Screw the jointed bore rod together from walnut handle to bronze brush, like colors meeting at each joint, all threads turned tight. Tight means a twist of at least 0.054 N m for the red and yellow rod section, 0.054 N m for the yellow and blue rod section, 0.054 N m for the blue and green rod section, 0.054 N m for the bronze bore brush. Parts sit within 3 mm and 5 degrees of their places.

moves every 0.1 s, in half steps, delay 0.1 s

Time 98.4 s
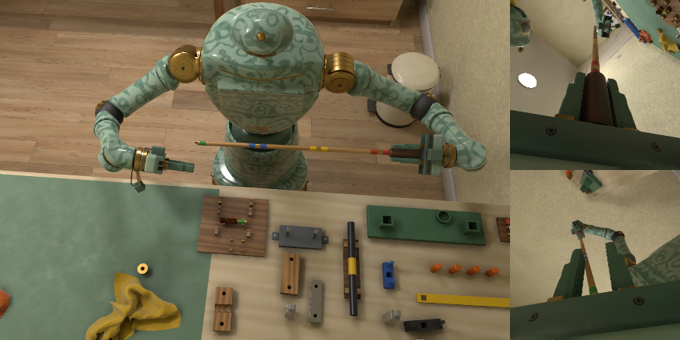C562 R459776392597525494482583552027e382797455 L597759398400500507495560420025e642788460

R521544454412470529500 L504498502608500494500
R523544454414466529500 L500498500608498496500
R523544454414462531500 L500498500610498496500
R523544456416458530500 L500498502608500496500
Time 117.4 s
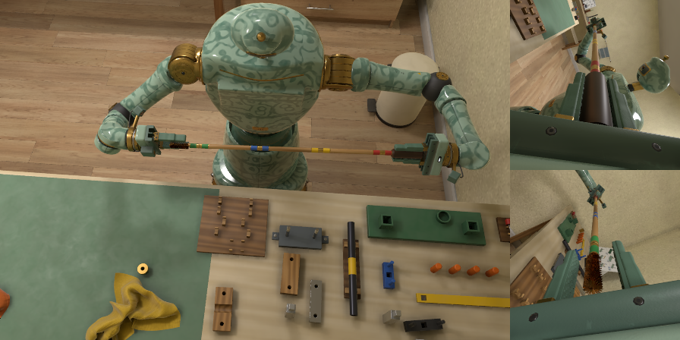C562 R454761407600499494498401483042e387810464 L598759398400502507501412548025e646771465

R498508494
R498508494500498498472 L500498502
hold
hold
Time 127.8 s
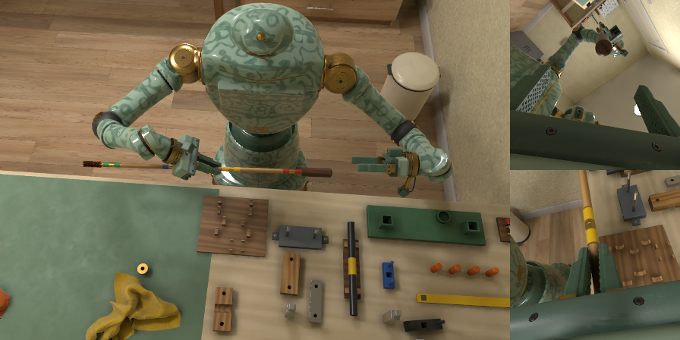C562 R475771389580560496495501400011e388778433 L572763393401509507489425435105e629804445

R424528456 L523480542543490461500
R424528454 L521480541541488465500
R426528455 L519482535534488471500
R426528455 L512488523523492480500
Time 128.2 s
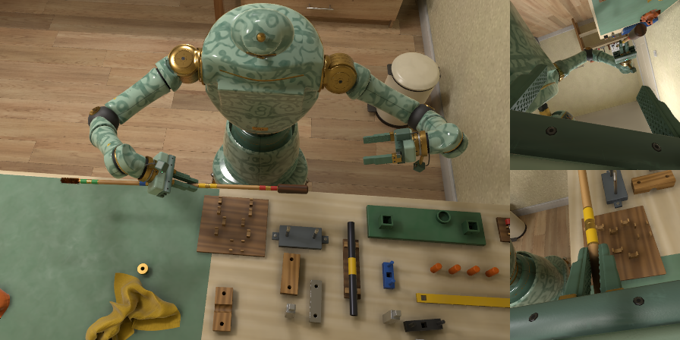C562 R458777379580560496494501400011e385778438 L578758401406534506478455414110e639789450

R426528455
R426528453
R426528453 L500500502500500500500
R426526455498504500500
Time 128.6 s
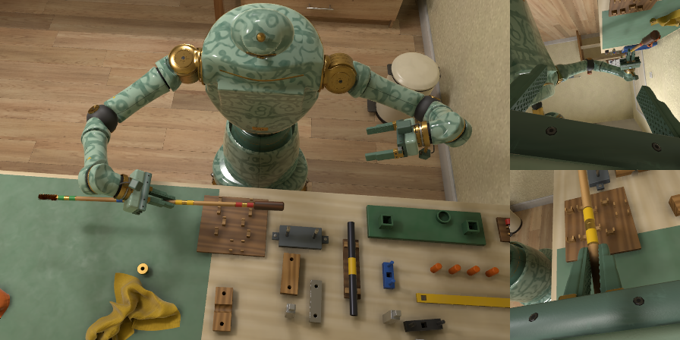C562 R442784369580560496494501400011e385777438 L579757404410542507477466409110e641783452

R426528455
R433532457
R445536464
R462542475
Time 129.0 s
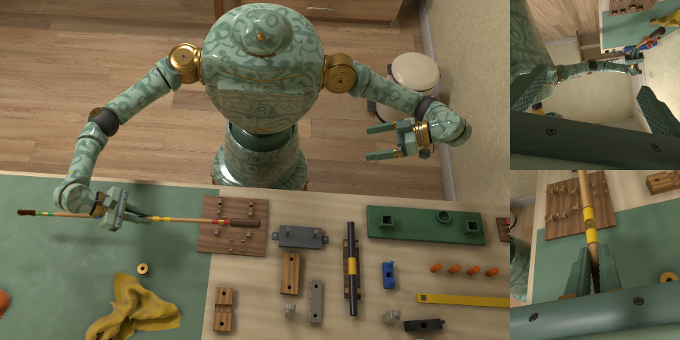C562 R425791359581559495493500400011e388774433 L579757404410542507477466409110e641783452

R479550486
R492556495
R498560498
R500554500
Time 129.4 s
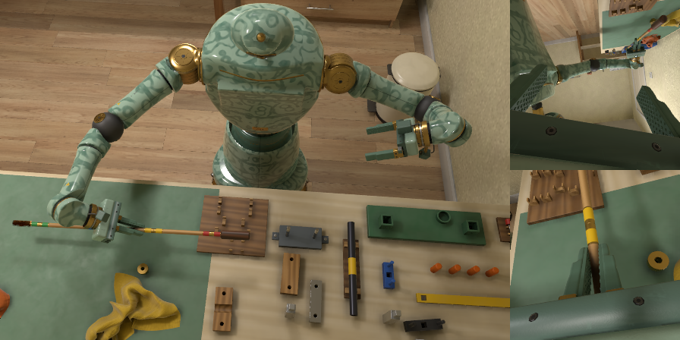C562 R420802356580559494493500400011e391776429 L579757404410542507477466409110e641783452

R502544502
R502530502
hold
hold
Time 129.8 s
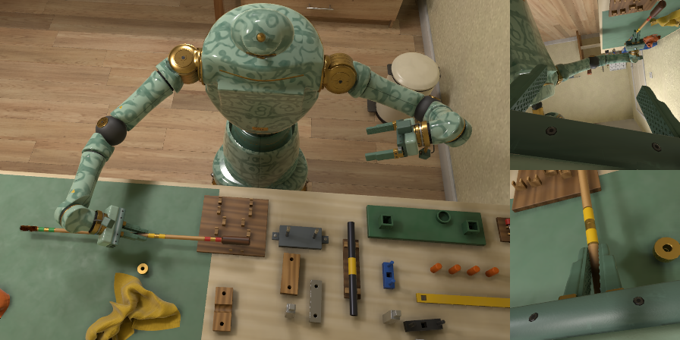C562 R420812355580560494493500400011e392780429 L579757404410542507477466409110e641783452

hold
R498498502
R498500502
R500510500
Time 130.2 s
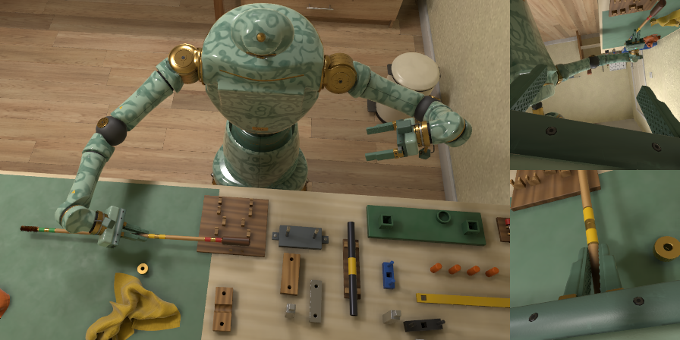C562 R420813355580560494493500400011e392780429 L579757404410542507477466409110e641783452

R500518500
R500522500
R500520500
R500516502
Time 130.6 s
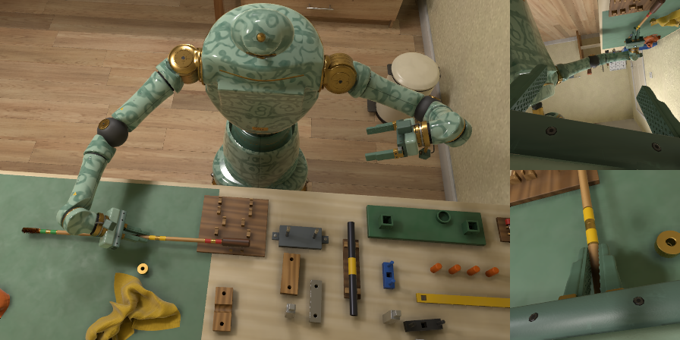C562 R420816355580560494493500400011e393782429 L579757404410542507477466409110e641784452

R500512502
R500508502
R500506500
hold
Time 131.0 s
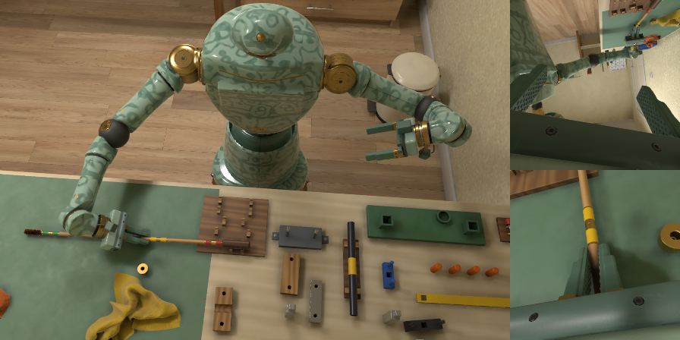C562 R420820355580560494493500400011e393783429 L579757404410542507477466409110e641783452

hold
hold
R500498502
R500498502500500500519
hold
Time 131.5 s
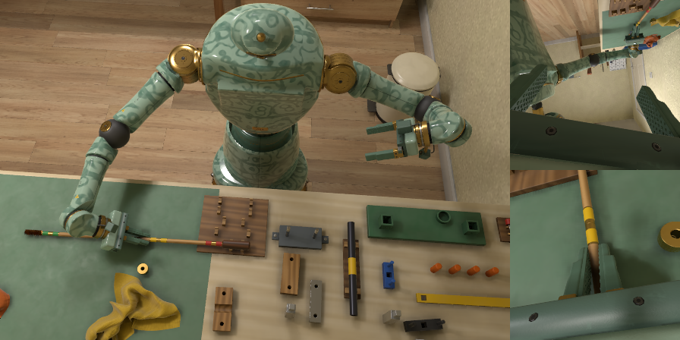C562 R420820355580560494493500400011e394783429 L579757404410542507477466409110e641783452

hold
hold
R500496502
R496484502
R492468503
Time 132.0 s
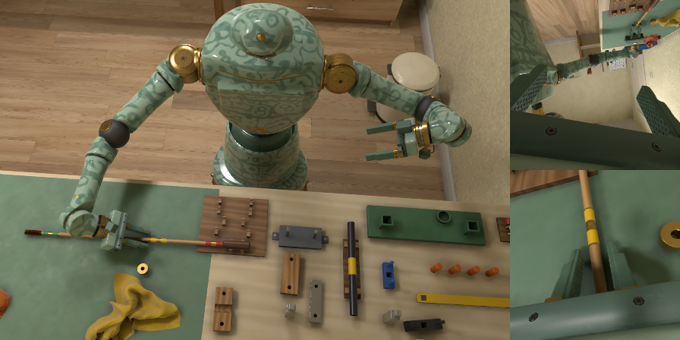C562 R420820355580560494493500400030e393783429 L579757404410542507477466409110e641784452

R490452507498504500500
R491444513496508500500
R496440526490514503500
R501438538484520503500
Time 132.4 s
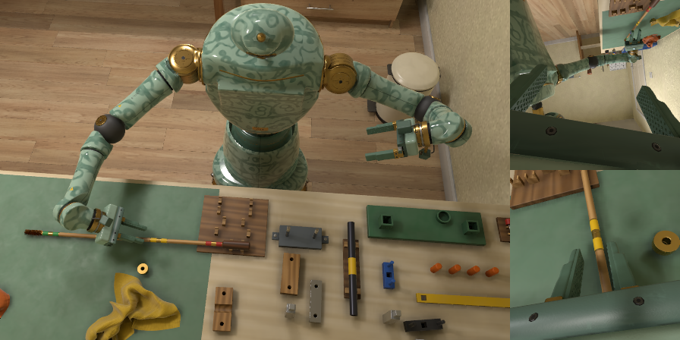C562 R418811357579560491489498401030e389780433 L579757404410542507477466409110e641784452

R501434546480526503500
R504434550480528503500
R506434550480528503500
R506434550478528506500
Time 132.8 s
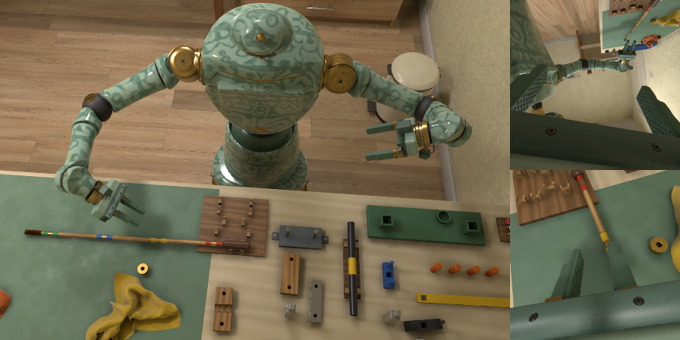C562 R418797366573560468472485405030e376779454 L579757404410542507477466409110e641784452

R506434552478528506500
R506436552480526503500
R505446544484522503500
R505458534486516501500
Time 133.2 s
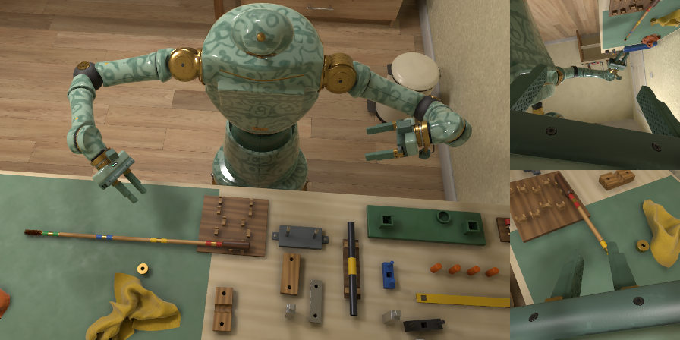C562 R419783377561556444453469417030e370767476 L579757404410542507477466409110e641784452

R503476518492508501500
R500492506
hold
hold
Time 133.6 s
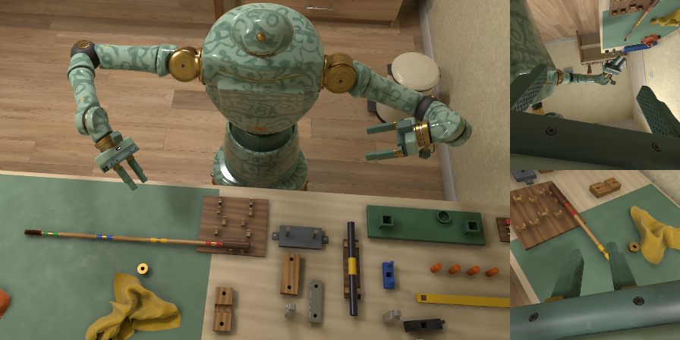C562 R420777381556553436448463423030e370758485 L579757404410542507477466409110e641784452

hold
hold
hold
hold
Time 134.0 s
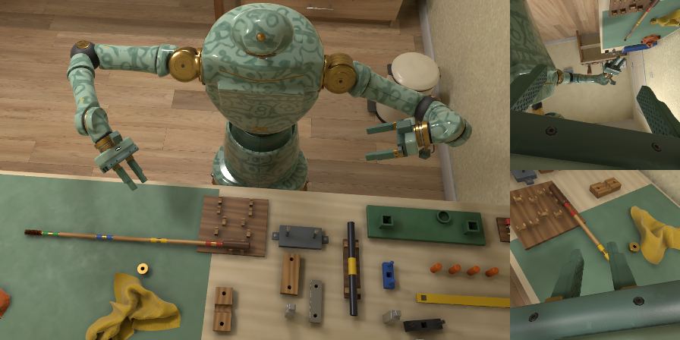C562 R420777381556553437448463423030e370758485 L579757404410542507477466409110e641783452

hold
hold
hold
hold
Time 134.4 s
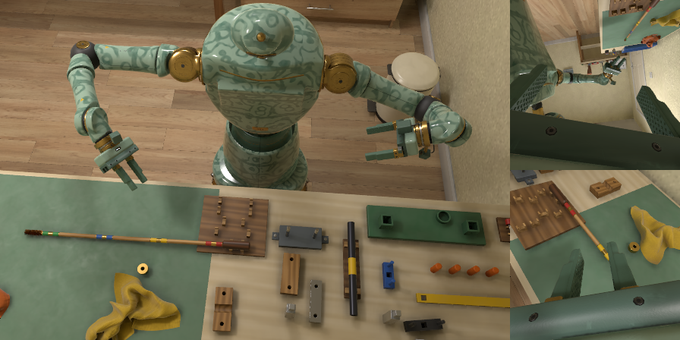C562 R420777381556553437448463423030e370758485 L579757404410542507477466409110e641783452

done
